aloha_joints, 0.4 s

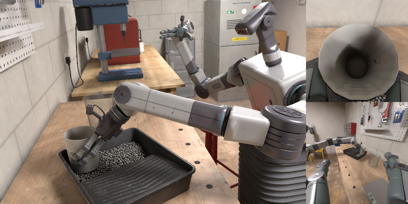R joints 50 51 33 110 -57 86 -120, 464 -340 319, 44 90 -7, 90 -43 13, 126, tips 0 -75 146, 12 74 147, -12 74 147. L joints 121 44 -89 73 -108 58 -61, 876 256 77, 74 -4 -67, -8 -100 -2, 78, tips 0 50 145, 12 -46 146, -12 -45 146. Torso joints 89. Camera 732 981 477, -10 -93 -34, -99 12 -6
[2.120, 0.770, -1.547, 1.270, -1.881, 1.009, -1.069, 0.62, 0.000, 0.050, 0.145, 0.012, -0.046, 0.146, -0.012, -0.045, 0.146, 0.869, 0.892, 0.570, 1.927, -1.001, 1.503, -2.090, 1.00, 0.000, -0.075, 0.146, 0.012, 0.074, 0.147, -0.012, 0.074, 0.147, 0.089]

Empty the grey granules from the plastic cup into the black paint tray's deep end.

[2.182, 0.797, -1.519, 1.330, -1.862, 1.097, -1.059, 0.50, 0.000, 0.033, 0.144, 0.012, -0.033, 0.146, -0.012, -0.033, 0.146, 0.869, 0.892, 0.570, 1.927, -1.001, 1.503, -2.090, 1.00, 0.000, -0.075, 0.146, 0.012, 0.074, 0.147, -0.012, 0.074, 0.147, 0.089]
